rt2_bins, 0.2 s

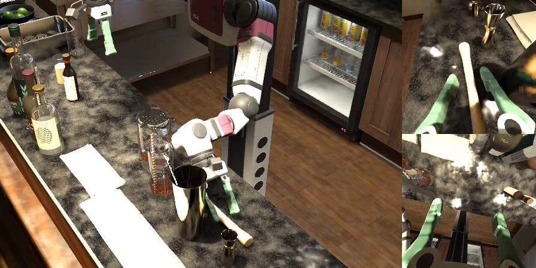R 518 54 288, 0 0 -100, 0 -100 0, 100. L 482 582 30, 9 74 -66, 99 0 14, 46. Camera 1030 1240 904, -47 -65 -59, -81 59 0

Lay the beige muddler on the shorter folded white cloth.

0 128 128 128 128 128 128 0 128 128 124 128 128 128 138
